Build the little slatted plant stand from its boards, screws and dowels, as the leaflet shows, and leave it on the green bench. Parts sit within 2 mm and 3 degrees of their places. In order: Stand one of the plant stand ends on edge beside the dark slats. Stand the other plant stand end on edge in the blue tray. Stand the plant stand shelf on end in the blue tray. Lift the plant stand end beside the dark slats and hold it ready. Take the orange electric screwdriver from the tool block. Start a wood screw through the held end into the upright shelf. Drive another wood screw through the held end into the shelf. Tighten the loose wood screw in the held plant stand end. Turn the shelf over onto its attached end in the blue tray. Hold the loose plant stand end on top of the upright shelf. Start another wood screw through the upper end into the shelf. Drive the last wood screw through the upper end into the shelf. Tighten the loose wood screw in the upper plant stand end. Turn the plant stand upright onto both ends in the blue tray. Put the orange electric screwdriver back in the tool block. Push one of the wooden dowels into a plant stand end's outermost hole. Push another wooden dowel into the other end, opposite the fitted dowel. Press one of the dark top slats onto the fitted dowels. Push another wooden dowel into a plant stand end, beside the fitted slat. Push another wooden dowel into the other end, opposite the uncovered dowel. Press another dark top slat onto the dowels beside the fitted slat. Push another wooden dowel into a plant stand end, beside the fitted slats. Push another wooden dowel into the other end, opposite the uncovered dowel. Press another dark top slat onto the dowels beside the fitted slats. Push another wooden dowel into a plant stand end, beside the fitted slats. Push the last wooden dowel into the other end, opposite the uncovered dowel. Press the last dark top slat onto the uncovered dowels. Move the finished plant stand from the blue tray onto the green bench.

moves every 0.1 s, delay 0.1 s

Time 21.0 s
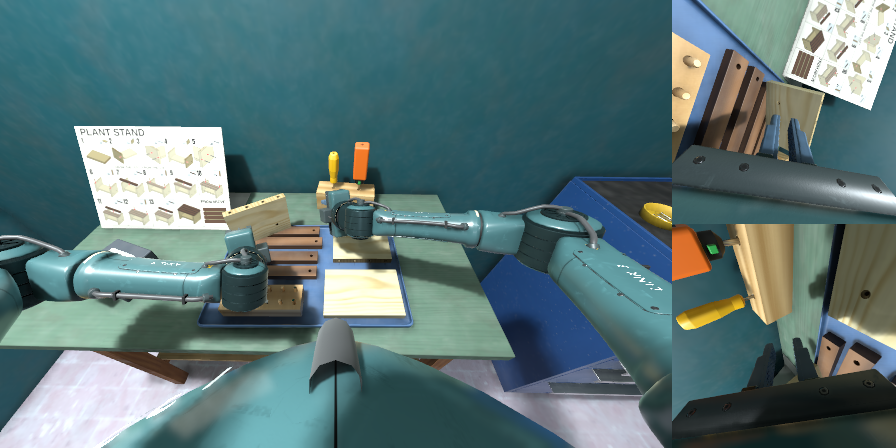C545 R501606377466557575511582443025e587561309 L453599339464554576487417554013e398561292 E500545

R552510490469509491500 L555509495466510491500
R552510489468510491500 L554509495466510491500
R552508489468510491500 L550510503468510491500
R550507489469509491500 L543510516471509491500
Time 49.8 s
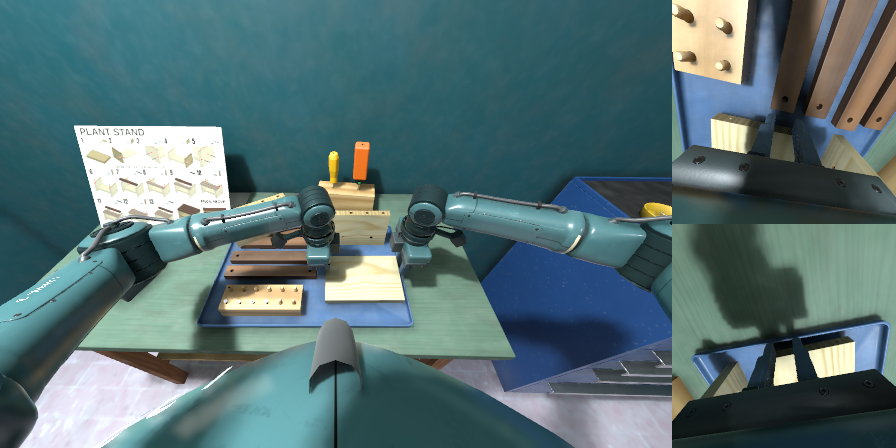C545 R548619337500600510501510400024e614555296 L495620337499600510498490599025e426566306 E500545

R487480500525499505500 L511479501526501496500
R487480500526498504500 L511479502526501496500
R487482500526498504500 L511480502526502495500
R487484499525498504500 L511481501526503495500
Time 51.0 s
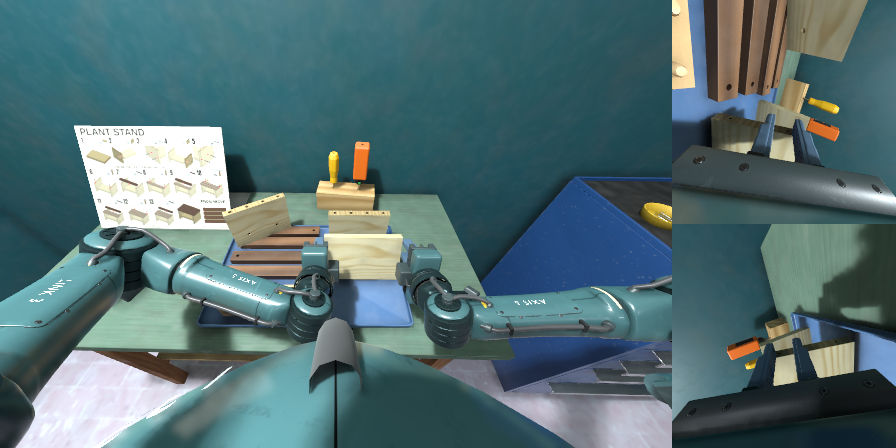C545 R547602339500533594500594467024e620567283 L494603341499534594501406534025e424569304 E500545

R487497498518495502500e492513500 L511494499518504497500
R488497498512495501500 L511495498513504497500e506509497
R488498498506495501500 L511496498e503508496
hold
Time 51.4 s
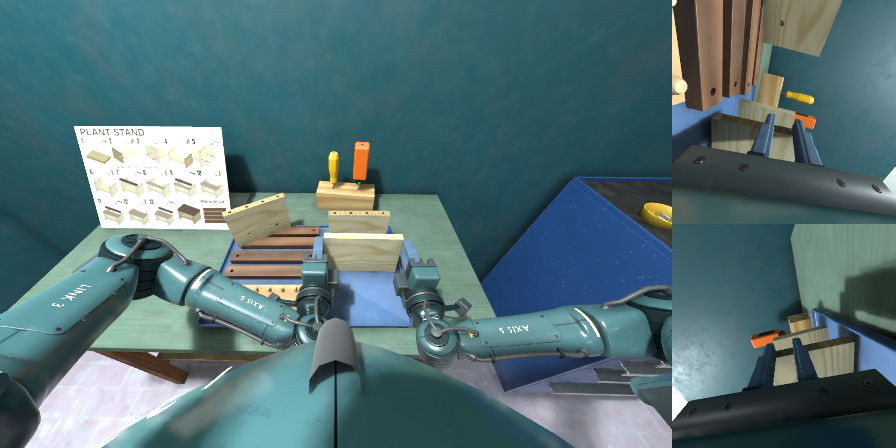C545 R547602339500507600500600493024e618572282 L494602341499507600502400507025e427573303 E500545

hold
R488499499
R488500499500495501517 L511497498501504497539
R488504499 L511502498
R488508498 L512507498
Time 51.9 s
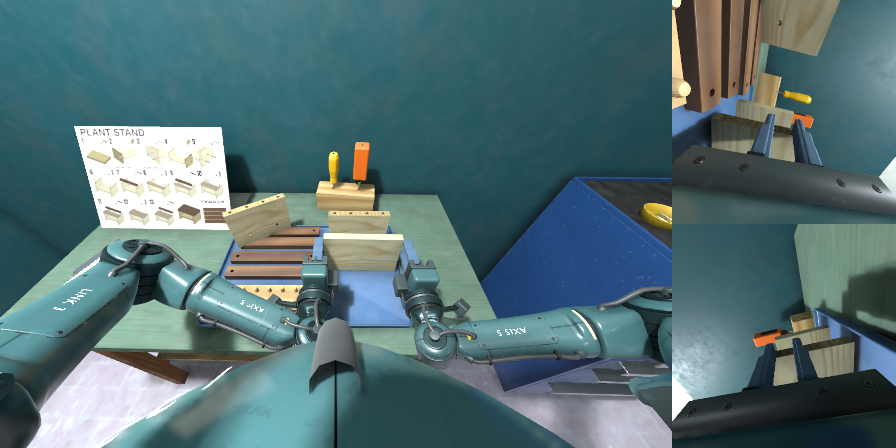C545 R547602339500505600500600495028e617573282 L494602341499506600501400506029e427574303 E500545

R489506498500496501500 L511505498
R491503500 L509506498498504498500e499507496
R496500501499497501500 L504503499498503498500e495508494
R502500500499499501500 L498503499499501497500e492507493
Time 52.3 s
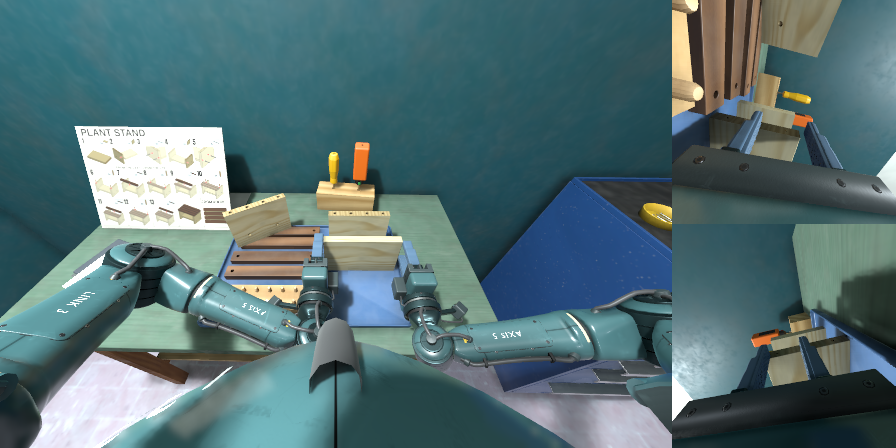C545 R547604339500505600500600495041e617574282 L494603342498504600502400504064e427575302 E500545

R508500500 L493501499
R512499500499500500500 L489499500499500498500
R509498500494500500500 L492495500494499498500
R506497501487500500500 L496491501489498498500
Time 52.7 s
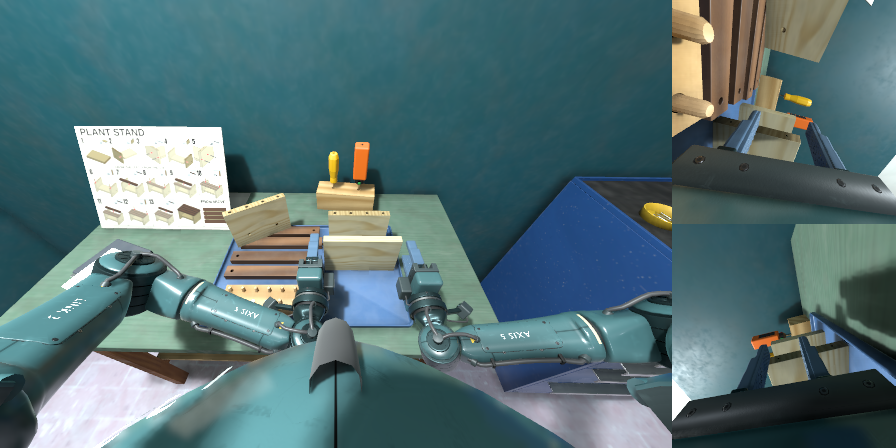C545 R550604339500507600499600493041e620571280 L491603341499507600499400507064e422576299 E500545

R505495500478499500500 L498485500482496496500
R506493499472499500500 L497482499477494495500
R506493497470500500500e512467503 L491482496474493494500e493488504
R505494496469500500500 L484484494473493494500e488483504
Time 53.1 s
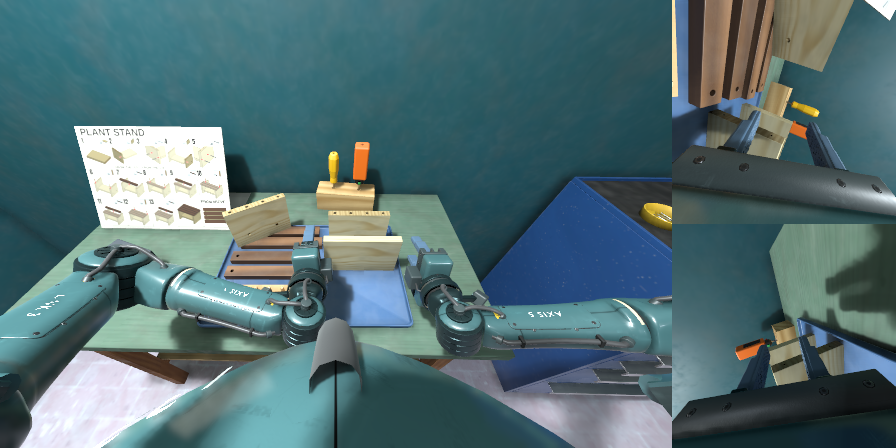C545 R553602339499536593500593464041e625563279 L490598341494531595492405530064e420574300 E500545

R504495496469499501500 L471488491472494494500e475481497
R503496497469497504500 L457492486471493494500e461483487
R499497497471494511500 L449494483470493494500e455483478
R496496497476491521500 L446495482469493493500e454481472
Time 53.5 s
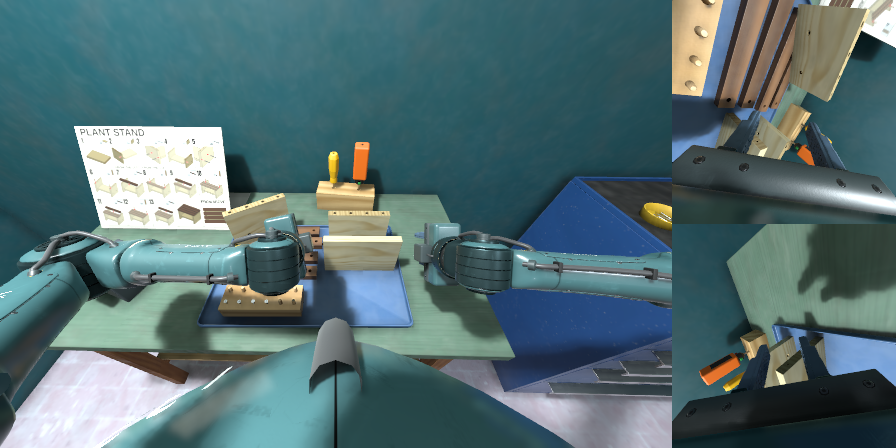C545 R554599338494577564499564423041e629547279 L475591335490572569476431569064e404564295 E500545

R494496499480490527500 L445495481469492493500e456480468
R493496501481491529500 L445494481468492494500e461479468
R493495502481491529500e505507487 L449493482470493494500
R494494502481490529500e500518494 L455493484474493494500
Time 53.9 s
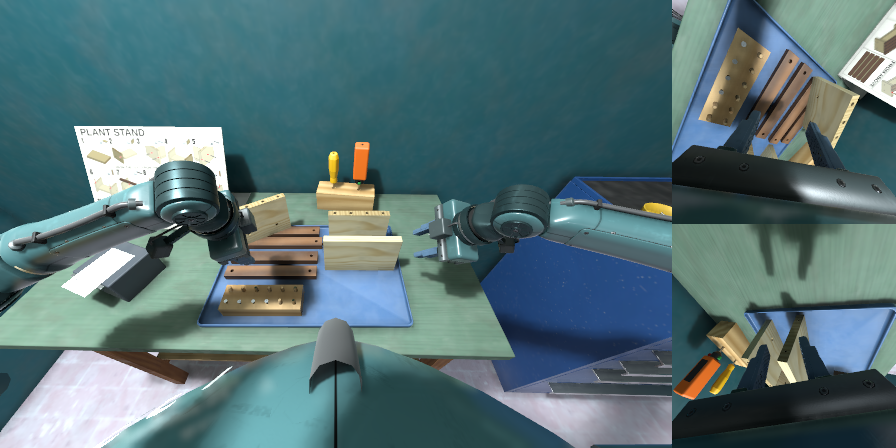C545 R552598337460584538493538408041e634544272 L454589328493594533463467587064e390557285 E500545

R494495501482490527500 L466494487480494496500
R494495501484491525500 L476496491486496497500
R495494501487493520500 L486498495491498499500
R497496500491495514500
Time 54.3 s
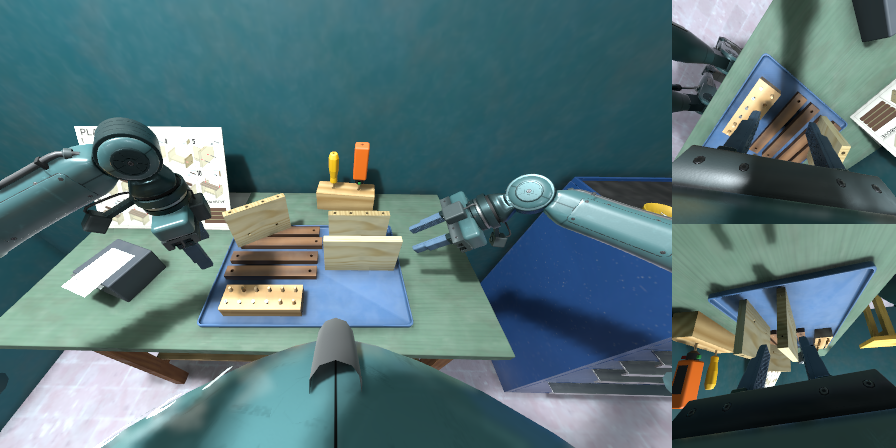C545 R550595338423564506497507400041e632552273 L438586321500600501454499589064e383552275 E500545

R498498500495497508500
R499499500
hold
hold
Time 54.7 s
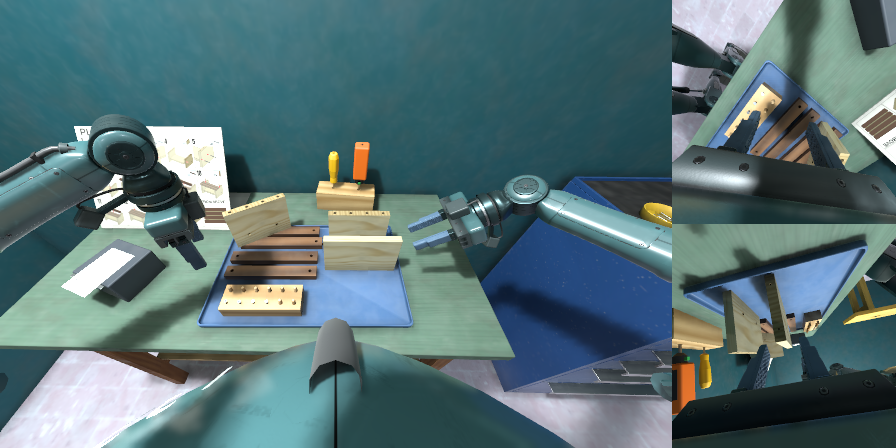C545 R549594338417556499501500400041e631554274 L437586321500600499454500589064e383552275 E500545

hold
hold
R490506502
R479512504
R473516503
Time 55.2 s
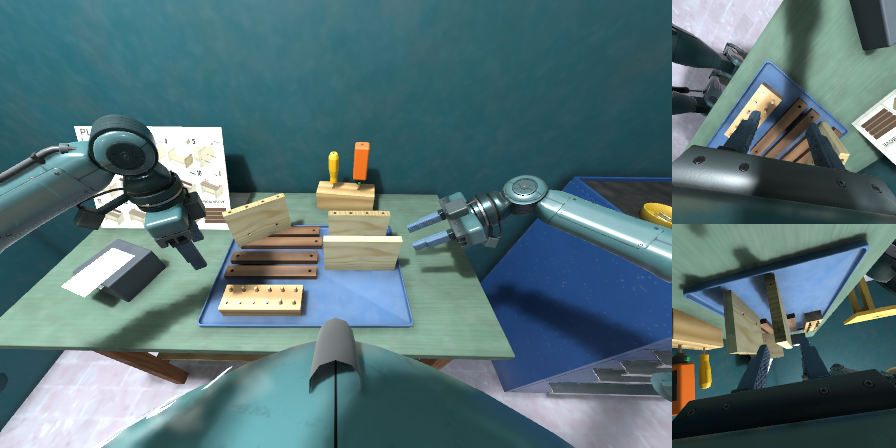C545 R546596339417556499501500400041e629556277 L437586321499600500454500589064e383552276 E500545

R474517502
R477515501
R481512500e492506509
R489507499e496501506
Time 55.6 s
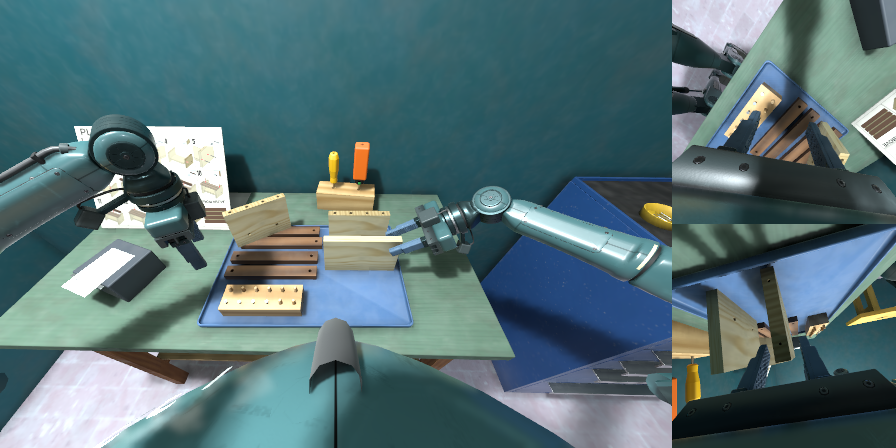C545 R535603340417556499501500400041e625560281 L437586321499600500454500589064e383552276 E500545

R497502500
hold
hold
R500500500500500500460
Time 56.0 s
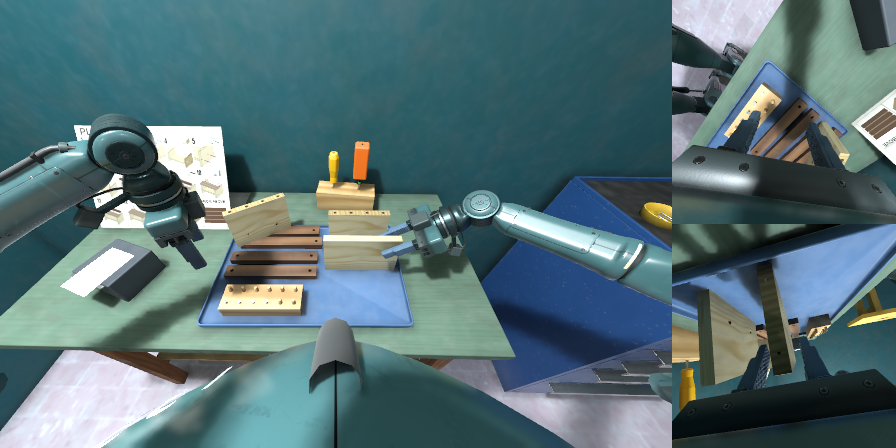C545 R533604340417556499501500400041e624560282 L437585321499600500454500589064e383552276 E500545

R500500500500500500460
R500500500500500500462
hold
hold
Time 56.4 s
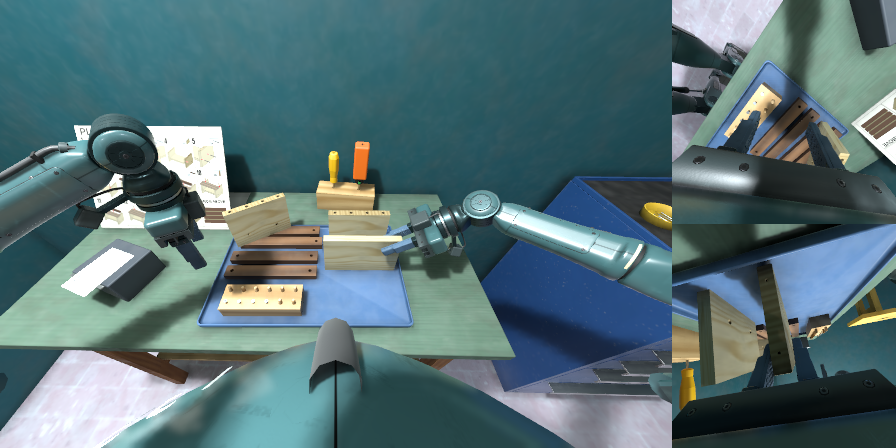C545 R533604340417556499501500400020e624560282 L438585321499600500454500589064e383552276 E500545

hold
hold
hold
R498491500500499498500
R495481501500497495500
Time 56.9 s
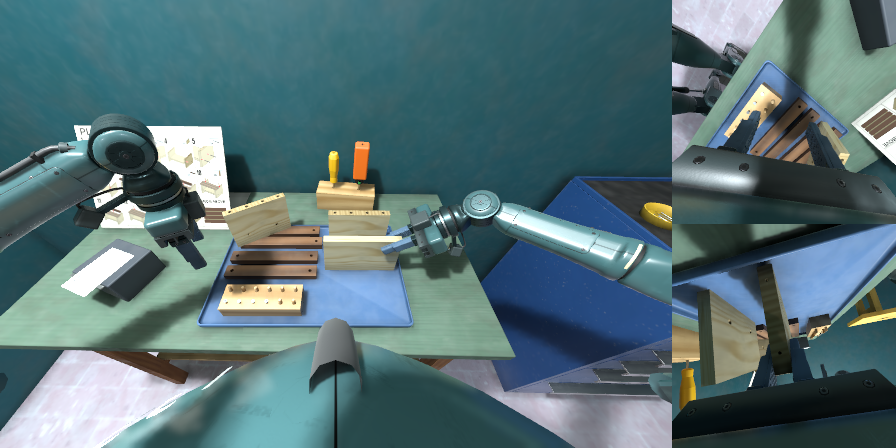C545 R533603340417556499501500400018e624559282 L437585321499600500454500589064e383552276 E500545

R486473502501492487500
R479471503503487480500
R474469503505483475500
R472470502506481473500e456462546
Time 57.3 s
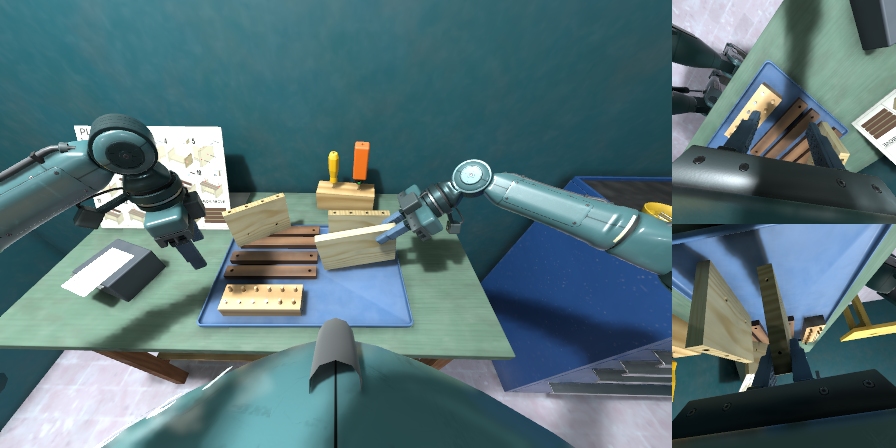C545 R528594340430571492513501401018e619552292 L437585321499600500454500589064e383552276 E500545

R470476500508479474500
R469482497510478476500
R470487493512476478500
R473490490513475479500
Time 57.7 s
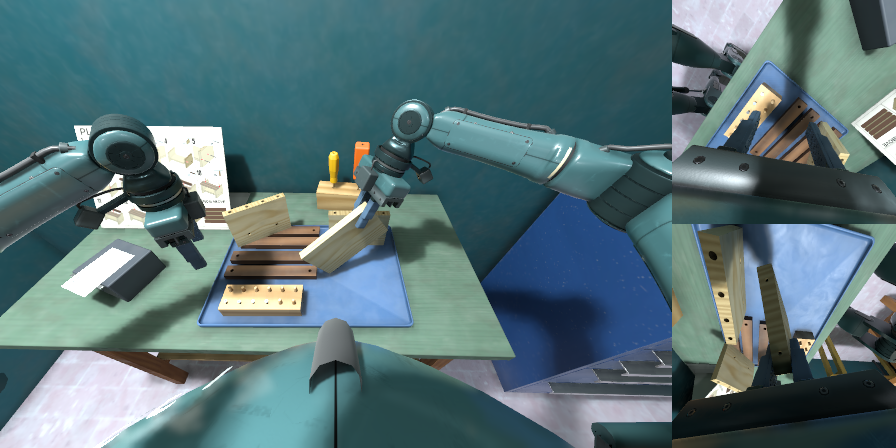C545 R514582340473595487548501412018e591534312 L438586321499600500454500589064e383552276 E500545

R477494486515475481500
R480498482517474484500e466477506
R484501479518473486500
R489503479518473487500
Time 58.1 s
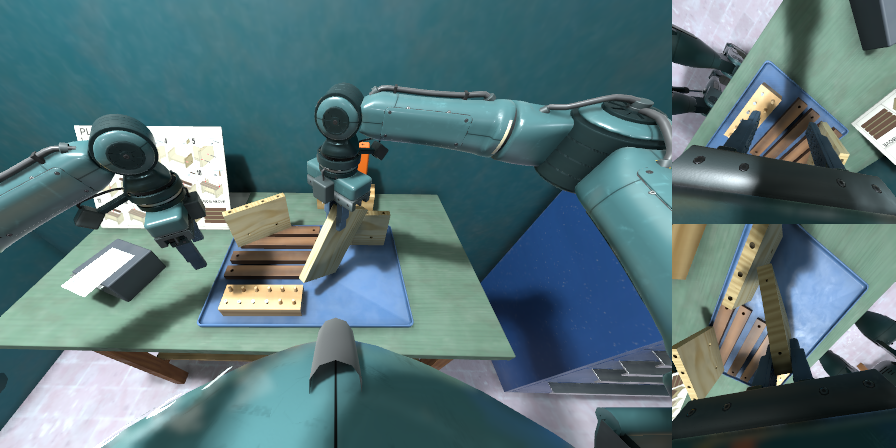C545 R505581334500600503575502434018e578526315 L438586321499600499454500589064e383552276 E500545

R498508478519473490500
R506513477519473493500
R509514478518475494500
R509513480517477495500
